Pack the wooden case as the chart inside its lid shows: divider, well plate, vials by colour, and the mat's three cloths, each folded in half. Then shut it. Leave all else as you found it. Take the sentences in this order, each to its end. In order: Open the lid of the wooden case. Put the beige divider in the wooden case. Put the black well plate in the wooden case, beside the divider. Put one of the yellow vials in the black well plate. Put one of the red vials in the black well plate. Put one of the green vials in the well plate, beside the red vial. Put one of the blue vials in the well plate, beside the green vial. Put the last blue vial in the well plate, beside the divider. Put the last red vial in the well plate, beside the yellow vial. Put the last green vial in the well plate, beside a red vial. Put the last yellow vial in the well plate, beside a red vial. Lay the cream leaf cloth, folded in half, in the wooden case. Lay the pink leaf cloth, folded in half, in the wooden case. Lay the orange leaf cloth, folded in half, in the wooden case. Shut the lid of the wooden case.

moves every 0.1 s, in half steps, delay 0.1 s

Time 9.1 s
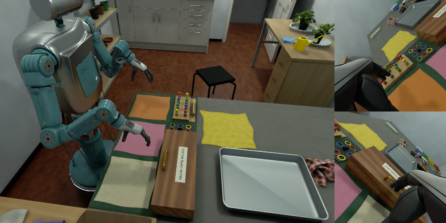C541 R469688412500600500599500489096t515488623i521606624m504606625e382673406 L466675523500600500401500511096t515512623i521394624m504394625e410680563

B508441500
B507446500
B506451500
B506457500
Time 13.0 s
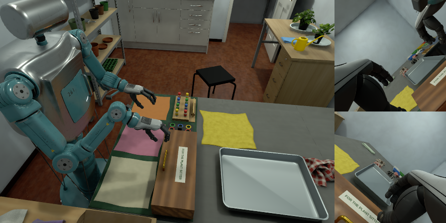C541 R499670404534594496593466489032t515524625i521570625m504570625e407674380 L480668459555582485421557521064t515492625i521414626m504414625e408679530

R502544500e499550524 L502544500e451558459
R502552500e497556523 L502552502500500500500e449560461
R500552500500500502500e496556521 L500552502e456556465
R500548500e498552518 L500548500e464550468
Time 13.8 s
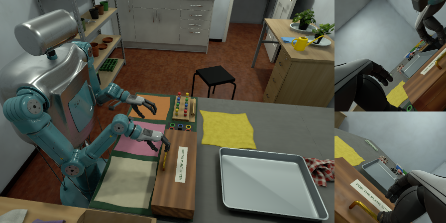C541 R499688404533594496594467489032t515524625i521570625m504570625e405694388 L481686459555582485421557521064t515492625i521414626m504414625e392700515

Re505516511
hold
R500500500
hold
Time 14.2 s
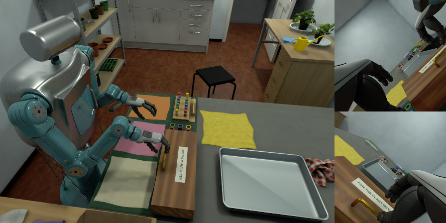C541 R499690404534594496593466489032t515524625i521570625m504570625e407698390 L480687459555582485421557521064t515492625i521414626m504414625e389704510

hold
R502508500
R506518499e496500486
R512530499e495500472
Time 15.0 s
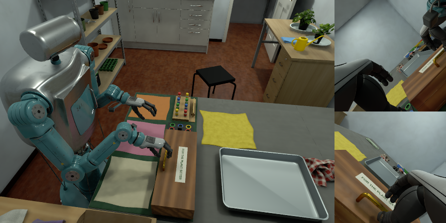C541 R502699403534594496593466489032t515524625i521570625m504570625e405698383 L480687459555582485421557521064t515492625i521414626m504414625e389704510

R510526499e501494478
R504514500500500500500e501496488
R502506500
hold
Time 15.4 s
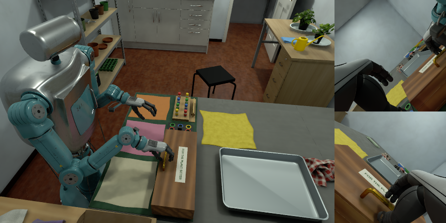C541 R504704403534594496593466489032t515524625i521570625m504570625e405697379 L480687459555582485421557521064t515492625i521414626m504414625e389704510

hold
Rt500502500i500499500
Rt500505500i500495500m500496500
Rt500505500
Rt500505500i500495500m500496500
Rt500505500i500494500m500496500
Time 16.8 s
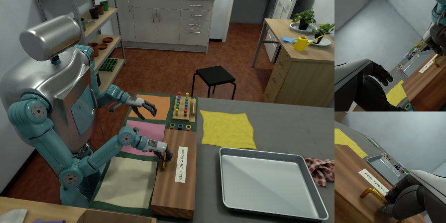C541 R504704403534594496593466489004t516537625i521555627m504557625e405697379 L480687459555582485421557521064t515492625i521414626m504414625e389704510

Rt500500499i500498498m500495500
Rt500504499i500493498m500500499
Rt501514496i499487495m500499498
Rt502522492i498483493m500496497
Rt502525490i497480492m500494497
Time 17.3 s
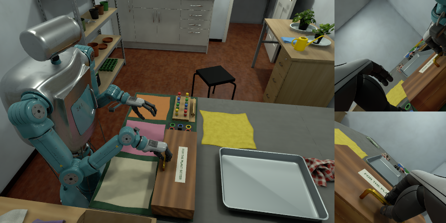C541 R504704403534594496593466488002t515536624i522553626m504554625e405697379 L481687459555582485421557521064t515492625i521414626m504414625e389704510

hold
Rt503524490
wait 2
R498496500500500502500
R500490500
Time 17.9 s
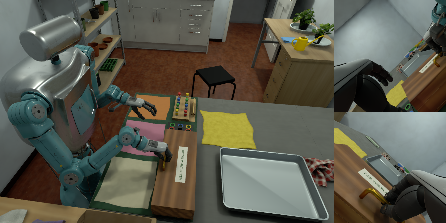C541 R505704403534594496593466488000t516538624i523552626m504552624e405697379 L481687459555582485421557521064t515492625i521414626m504414625e389704510

R502486502500498504500
R504480502500498504500
R506478501500500504500
R508476501500500504500
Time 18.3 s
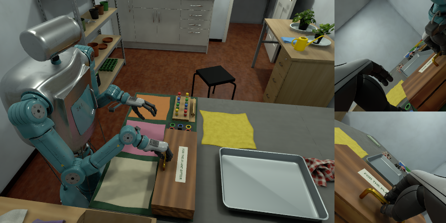C541 R505702403531595496594469488000t516538624i523552626m504552624e408696379 L481687459555582485421557521064t515492625i521414626m504414625e389704510

R508476499501498506500
R510476499501498506500
R506482501
hold
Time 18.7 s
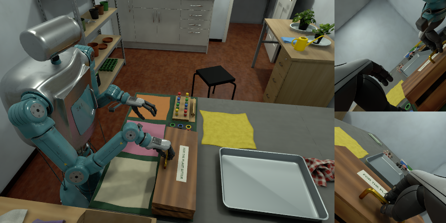C541 R507699403527596497596473488000t516538624i523552626m504552624e413694379 L481687459555582485421557521064t515492625i521414626m504414625e389704510

hold
R506488501500498500500e513490490
R514482498500500504500e526482485
R518478498501500506500e533476486
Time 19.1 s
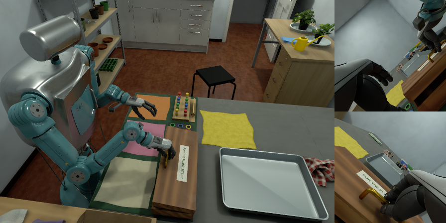C541 R508698403526597497596474488000t516538624i523551626m504552624e414693379 L480687459555582485421557521064t515492625i521414626m504414625e389704510

R518478498501500506500i496482492m501497499e533474490
R520478498501498506500
R520478498501498508500
R520478496501500508500
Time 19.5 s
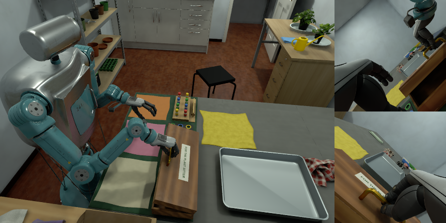C541 R511694402522598497597478488000t516538624i522550626m505551624e421688377 L480687459555582485421557521064t515492625i521414626m504414625e389704510

R520480496501500508500
R520482498501500506500m500499499e530476499
R520482498501500506500e529472493 L500500500
R520484496501500506500e527470491
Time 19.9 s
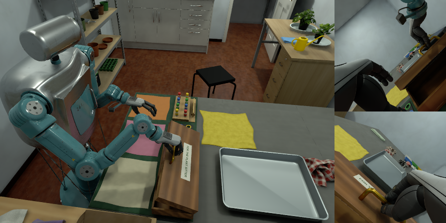C541 R515690402516599498598484488000t515538624i521550626m505551624e428683378 L480687459555582485421557521064t515492625i521414626m504414625e389704510

R516486496501500506500e521474492
R510490499
hold
R500496500
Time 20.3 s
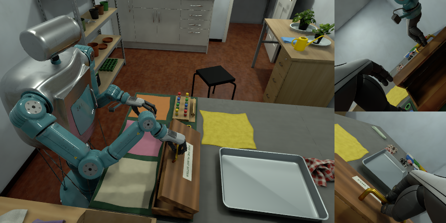C541 R519687401512599498598488487000t516538624i521551626m505551623e432678377 L481687459555582485421557521064t515492625i521414626m504414625e389704510

hold
R500496500500498500500
R506492497500498502500
R514488496500500504500
R520486498501500506500
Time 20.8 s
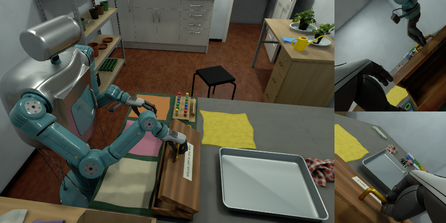C541 R520686401511599499599489488000t516538624i521551626m505551623e433677377 L480687459555582485421557521064t515492625i521414626m504414625e389704510

R522486498501500506500e524468497
R524486495501498508500e525464491
R524486495501498508500e526464495
R526486495501500506500t503523490m499500500e523468503
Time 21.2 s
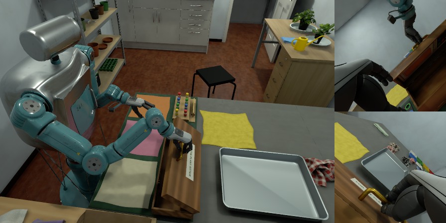C541 R524684401505600499599495488000t516539624i521551626m505551623e438671377 L480688459555582485421557521064t515492625i521414626m504414625e389704510

R526486495501500506500
R522488496501500506500
R518490498503500506500
hold
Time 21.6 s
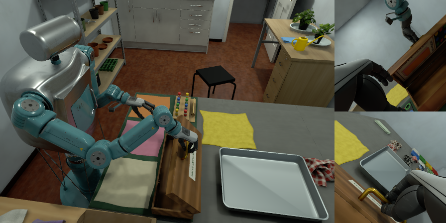C541 R529682400500600500599500487000t516539624i521551626m504551624e442665379 L481687459555582485421557521064t515492625i521414626m504414625e389704510

hold
R500496500
hold
L502498500
L511488495500500498500e522500499
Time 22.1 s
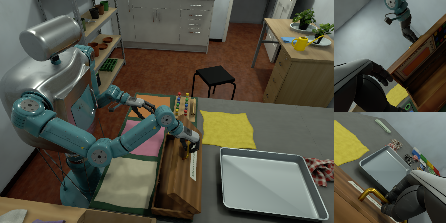C541 R530682400499600500599501487000t516539624i521551626m504551624e444663379 L481687459555582485421557521064t515492625i521414626m504414625e389704510

L523476489500500496500e551500502
L536466484500500496500e579496507
L548462480498500496500e598490509
L556464478498500496500e602482511
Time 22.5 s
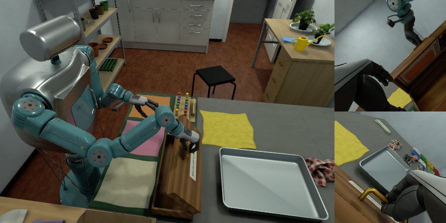C541 R530682400499600500599501487000t516539623i521551626m504551624e444663379 L487682457557581485422559521064t515492625i521414626m504414625e399704511

L558470477499498494500e598476513
L562476475499498494500e590470516
L564484477497498494500e582466517
L564494477497500494500e574464518
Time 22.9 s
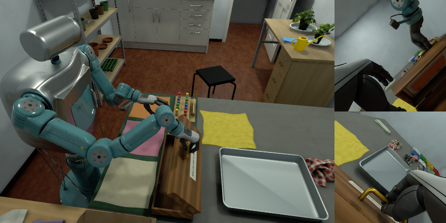C541 R530682400499600500599501487000t516539623i521551626m504551624e444663379 L500676452560578485424562519064t515492625i521414626m504414625e420699513

L564502477497498494500e567464519
L564510477497498494500e560462515
L562518479499498494500e545470507
Rt502522490i498481491 L557534487e522484499
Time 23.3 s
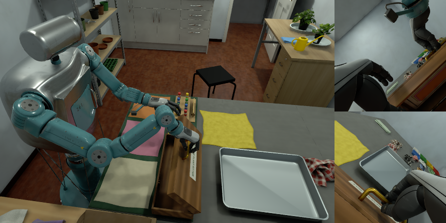C541 R530682400499600500599501487000t516539623i521551626m504551624e444663379 L514677447564576485426565517064t515492625i521414626m504414625e435691517

L547544493e507494495
L538534494
L530518495
L518506498
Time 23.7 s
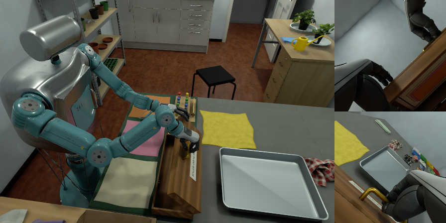C541 R530682400499600500599501487000t515540623i520551626m504551624e444663379 L524684445564575486427566517064t515492625i521414626m504414625e438688516

hold
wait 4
L498500498
Rt502520491i499480491m501499500
hold
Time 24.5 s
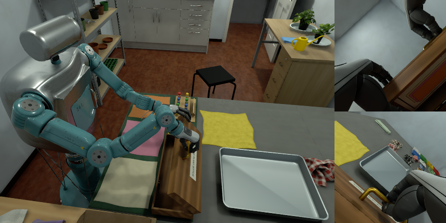C541 R530682400499600500599501487000t515540623i520551626m504551624e444663379 L525685445564575486427566517064t515492625i521414626m504414625e439688515

hold
R500498498t501511496i499489496 L502496498
Rt499500500i499500500m499500500 L504494498
Rt500499500i499500500m499501500 L506494499
Rt500499500i499501500m500502500 L506496499
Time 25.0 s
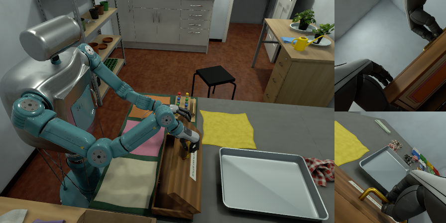C541 R530682400500600500599500487000t515539623i521553626m504551624e444663379 L526684445564575486427566517064t515492625i521414626m504414625e439687515

Rt500499499i500501499m500503499 L504496500
Rt500499499i500503500m500504500 L502496500
Rt500492500i500514499m500510501
Rt500487500i500521497m500513501
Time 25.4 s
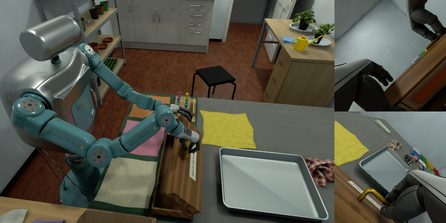C541 R530682400500600500599500487004t515535623i520552626m504554623e444663379 L527684445564575485427566517064t515492625i521414626m504414625e440687515

Rt500485500i501516498m500511501
Rt500492501i501506500
Rt500500501
Rt500504500
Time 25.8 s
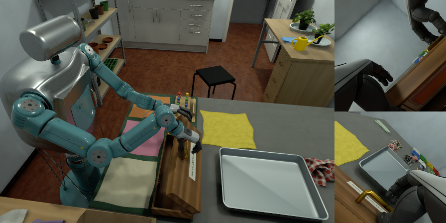C541 R530682400500600500599500487033t515521624i521571625m504568625e444663379 L527684445564575486427566517064t515493625i521414626m504414625e440687515

Rt500504500
Ri500499500
L502498500
Lt500499499
hold
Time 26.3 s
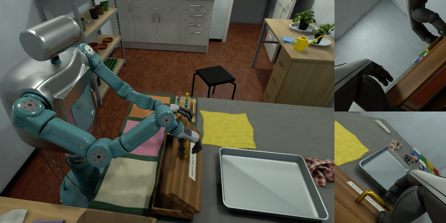C541 R530682400500600500599501487028t515525624i521568626m504568625e444663379 L527684445564575486427566517065t515493625i521414626m504414625e440687515

hold
Lt499499500
hold
R498490500498500498500
R498470500
R492450497499500494500e504484483
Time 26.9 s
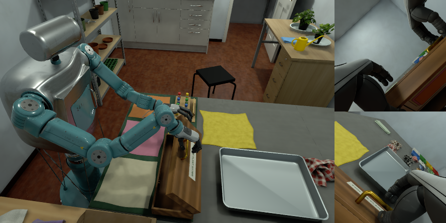C541 R530680400500600500599500488028t515525624i521568626m504568625e444663379 L527683445564575486427566517065t515493624i521414626m504414625e440687514

R477440495499498490500e496486464
R456448489499498490500e485502455 Lt500498501
R436466485499500492500e473520457
R426484482499500494500
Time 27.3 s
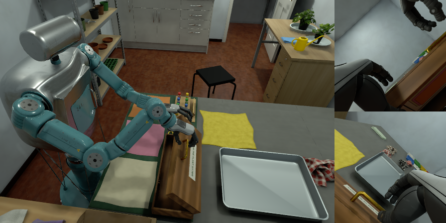C541 R523669398507600499599493488028t515525624i521568626m504568625e443661373 L527683445564575485427566517065t515493624i521414626m504414625e440687514

R421492479499500494500
R421500475499500494500 Lt500498500
R422508471499500494500
R424518470499500494500
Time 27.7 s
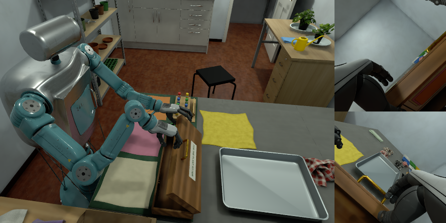C541 R507668393513599498598487488028t515525624i521568626m504568625e434668364 L527683445564575485427566517064t515493625i521414626m504414625e440687515

R428528470500500496500
R432536469500500496500
R436542467500500496500
R440548467500500496500
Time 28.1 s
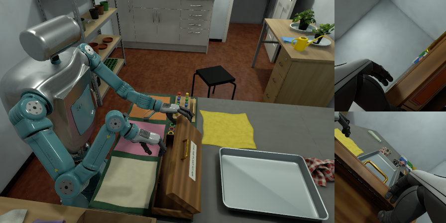C541 R492674387517598498598482489028t515525624i521568626m504568625e420676355 L527683445564575485427566517064t515493625i521414626m504414625e440687515

R444554468500500496500
R453550473
R467538480500502498500
R483524488 Lt500499499
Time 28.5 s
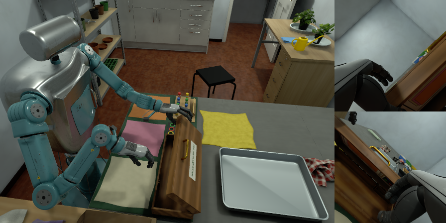C541 R481684381520598498597480489028t515525624i521568626m504568625e401682348 L527683445564575485427566517064t515492625i521414626m504414625e440687515

R491510495
R498502498
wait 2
L506498499500500502500
L510496499500500504500
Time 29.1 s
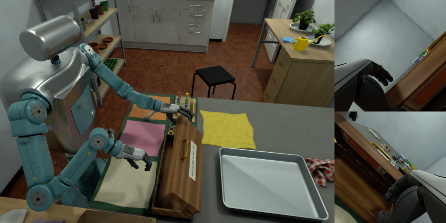C541 R480686379521598497597479488028t515525624i521568626m504568625e396682346 L527683445564575486427566517064t515492624i521414626m504414625e440687514

L516492498500500504500t500499501
L522492498501500506500
L528490497501500508500
L530492497503500508500
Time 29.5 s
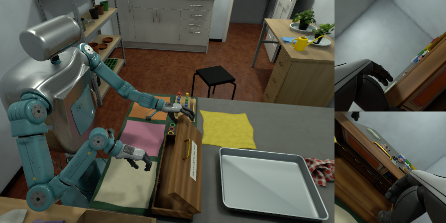C541 R480686379521598497597479488028t515525624i521568626m504568625e396682346 L530682444562577486425564517065t515493624i521414626m504414625e442684513

L530492497503500508500
L530494497501500508500
L530496497501500508500
L530496497503500508500
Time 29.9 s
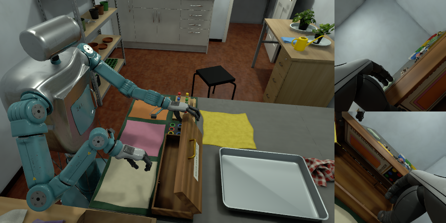C541 R480686379521598497597479488028t515525624i521568626m504568625e396682346 L536681444557581487421559518064t515493625i521414626m504414625e447680510

L530496495503500508500
L530498495501500508500
L530500497501500508500
L530500497501500508500
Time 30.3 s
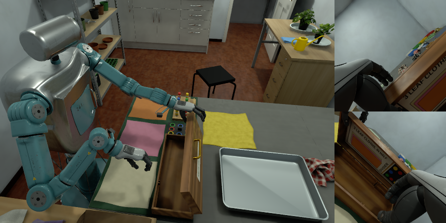C541 R480686379521598497597479488028t515525624i521568626m504568625e396682346 L542680443552584488418554519064t515492625i521414626m504414625e451674507

L530502497501500508500
L528502497503502508500
L526502495503502506500
L522504496501500506500t500501500
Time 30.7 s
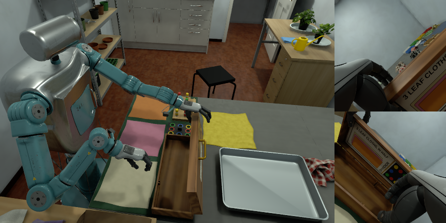C541 R480686379521598497597479488028t515525624i521568626m504568625e396682346 L548681442547587489415548520063t515492625i521414626m504414625e455668503

L520504498501500506500e515472492
L516502498501500506500e516472496
L510502501e508484499
Le502496500
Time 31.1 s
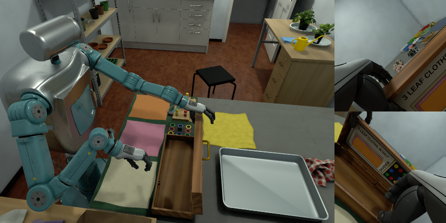C541 R480686379521598497597479488028t515525624i521568626m504568625e396683346 L552682442543590490413544520064t515493625i521414626m504414625e458663501

hold
hold
hold
hold
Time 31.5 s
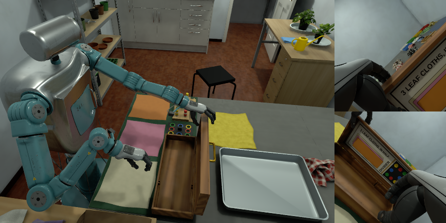C541 R480686379521598497597479488028t515525624i521568626m504568625e396683346 L553682442543590490413544520064t515493625i521414626m504414625e458662501

hold
Lt500505500i500497500m500495500
Lt500510500i500490499m500490500
L502500498t500515500i500483499m500485500e504494504
Lt500513499i500482497m500487500e504492504
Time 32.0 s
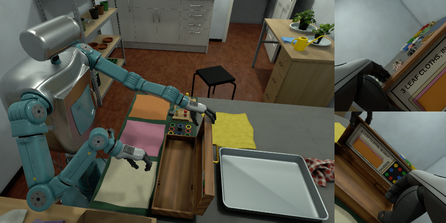C541 R480686379521598497597479488028t515525624i521568626m504568625e396683346 L553682442543590490413544520074t515497625i521408626m504409625e458662501

Li500491498
Li500501500m500496500
Lm500499500
L502500502
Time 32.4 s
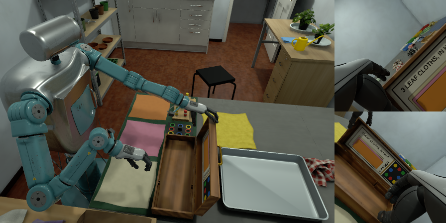C541 R480686379521598497597479488028t515525624i521568626m504568625e396683346 L553682441543590490413544520096t515510624i521394624m504396626e459661501

L504500502e504492504
L504500500i500497499
hold
hold
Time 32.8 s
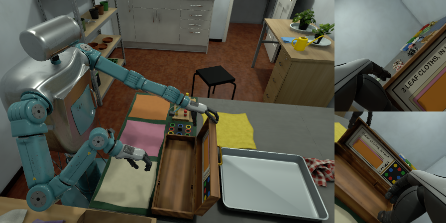C541 R480686379521598497597479488028t515525624i521568626m504568625e396683346 L554682441543590490413544520096t515510624i521399626m504396626e459660502

hold
hold
L500476500502500502500t500495501i500501500m500503500
L494452503502500504500t500489501i500506500m500508500
R500500500 L469446512503498508500t500487501i500508500m500511500
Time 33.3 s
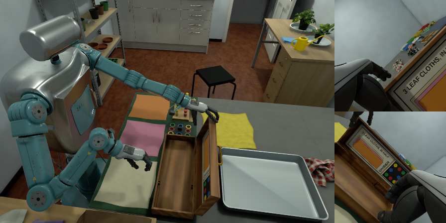C541 R480686379521598497597479488028t515525624i521568626m504568625e396683346 L554678441542590490412543521093t515507624i521401626m504397625e460659501

L442456525503498510500t500491500i500506499m500512500
L423472533503498512500t500498499i500501499m500505500
L414484540501498512500t500499500i500502500m500504500e492530555
L412494542501498512500t500499500i501500500m500501500
